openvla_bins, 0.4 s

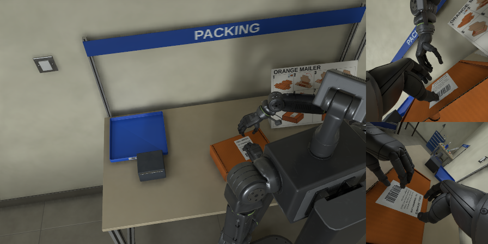R 298 51 1513, 1 65 76, -99 13 -10, 37, tips 11 15 104, 18 64 105, 3 66 106, -10 64 102, -23 66 92. L 301 124 1472, -21 -3 98, 28 95 9, 32, tips 12 -7 106, 17 -51 106, 4 -51 105, -11 -52 102, -23 -54 91. Base. Camera 1327, -5 -65 -76

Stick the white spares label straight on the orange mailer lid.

187 113 114 128 133 157 147 129 124 128 128 131 128 128 129 127 128 132 128 128 132 128 98 123 111 124 132 132 90 129 122 128 128 127 127 128 126 128 128 124 128 128 124 128 128 128 128
